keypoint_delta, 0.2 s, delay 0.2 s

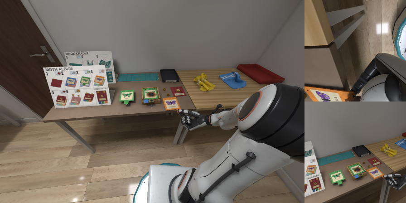R 206 589 480, -78 4 62, 1 100 -5, 0, tips 21 55 176, 23 74 178, 9 64 89, -15 60 80, -31 59 72. Base. Camera 594, 0 70 71, 100 0 0

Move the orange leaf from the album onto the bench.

R500506500501501501501501501t500499500i500501500m500500500r500500499l501500500 B500500500
